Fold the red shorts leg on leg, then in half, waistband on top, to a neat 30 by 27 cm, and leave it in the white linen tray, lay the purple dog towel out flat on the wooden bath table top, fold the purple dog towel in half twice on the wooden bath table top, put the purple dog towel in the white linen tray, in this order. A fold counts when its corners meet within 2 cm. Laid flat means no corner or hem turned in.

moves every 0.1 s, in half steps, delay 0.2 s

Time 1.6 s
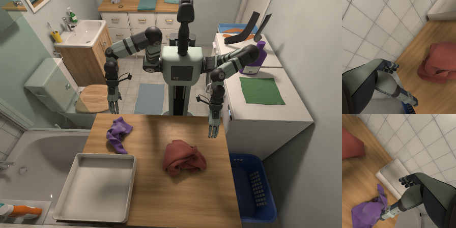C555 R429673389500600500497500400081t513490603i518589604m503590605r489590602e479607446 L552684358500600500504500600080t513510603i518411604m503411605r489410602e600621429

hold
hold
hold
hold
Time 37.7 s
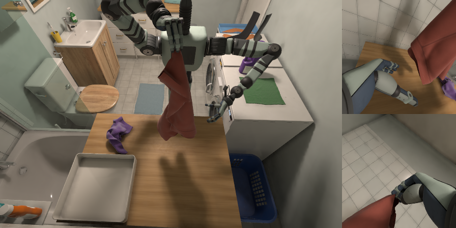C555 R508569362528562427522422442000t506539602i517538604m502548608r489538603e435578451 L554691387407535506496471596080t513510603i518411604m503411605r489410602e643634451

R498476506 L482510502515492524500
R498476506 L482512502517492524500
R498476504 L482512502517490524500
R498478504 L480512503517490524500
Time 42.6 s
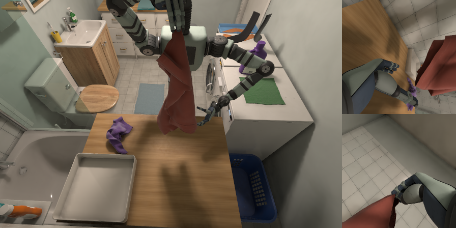C555 R508554362528562427522422442000t506539602i517538604m502548608r489538603e441574453 L541698387403480489504436577080t513510603i518411604m503411605r489410602e634647435

hold
hold
hold
hold
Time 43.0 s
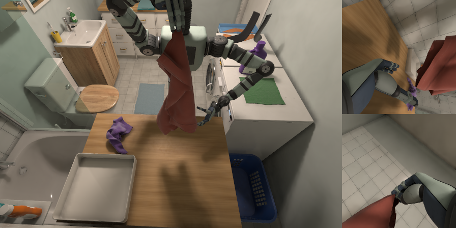C555 R508554362528562427522422442000t506539602i517538604m502548608r489538603e441574453 L541698387403480489504436577080t513510603i518411604m503411605r489410602e634647435

hold
hold
hold
hold
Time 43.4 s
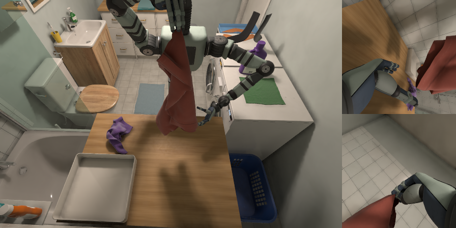C555 R508554362528562427522422442000t506539602i517538604m502548608r489538603e441574453 L541698387403480489504436577080t513510603i518411604m503411605r489410602e634647435

hold
hold
hold
hold
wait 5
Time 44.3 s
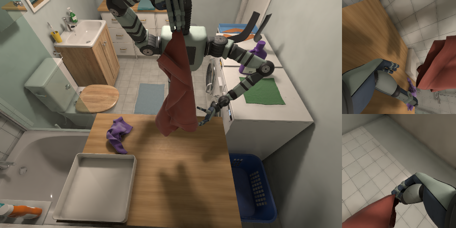C555 R508554362528562427522422442000t506539602i517538604m502548608r489538603e441574453 L541698387403480489504436577080t513510603i518411604m503411605r489410602e634647435

hold
L490498500500500502500t500497501i500503501m500503500r500503500
L482498498498500506500t500496501i500505501m500505500r500505500
L472498497496500510500t500495501m500505500r500505500
L462498495494500512500t500495500i500505500m500505500r500505500
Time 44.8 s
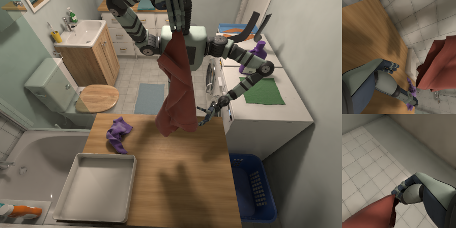C555 R508554362528562427522422442000t506539602i517538604m502548608r489538603e441574453 L540698387403478489505436577080t513509604i518412605m503412605r489412602e633649433

L456496491494502512500t500495501i500502500m500501500r500504500
L452496491494502514500t500480502i500511502m500506501
L450492493494502516500t500499500i500501500m500502500
L450492495494500516500t500488501i500507501m500504500
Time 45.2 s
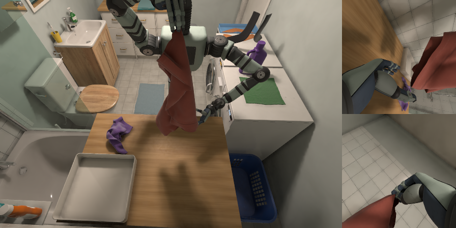C555 R508554362528562427522422442000t506539602i517538604m502548608r489538603e441574453 L532697385405469491512440579072t513503605i518418605m503417605r490418602e625655426

L452490495494500512500t500509499i500495499m500500499
L452488497496500508500t500506499i500497499m500499500
L452482499
L454480499
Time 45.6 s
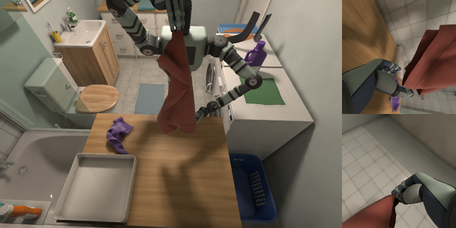C555 R508554362528562427522422442000t506539602i517538604m502548608r489538603e441574453 L521695383409459493519445582063t513497606i518422606m503420605r490418602e617662420

L460478499
L466480501
L474484503
L482488502
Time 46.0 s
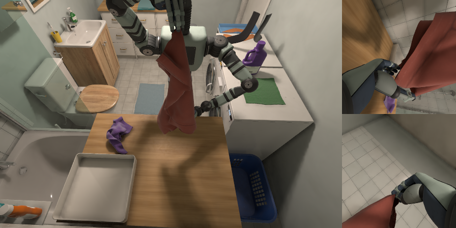C555 R508554362528562427522422442000t506539602i517538604m502548608r489538603e441574453 L512691382410458493519446582070t513502605i518420605m503419605r490418602e612662416

L490492502
hold
hold
hold
